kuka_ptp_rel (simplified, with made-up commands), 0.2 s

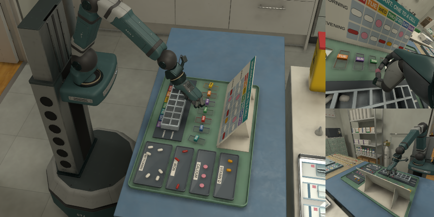R joints 16 12 113 21 17, 571 -125 41, 1 18 -98, 86 -50 -9, 4, tips 18 33 106, 19 59 108, 6 45 64. Torso joints 481. Base. Camera 780 -1377 1275, -19 69 -70, 97 23 -3

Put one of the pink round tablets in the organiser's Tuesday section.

PTP_REL {A1 -2.84, A2 -4.33, A3 5.42, A4 -1.32, A5 -1.31}
GRIP(0.0)
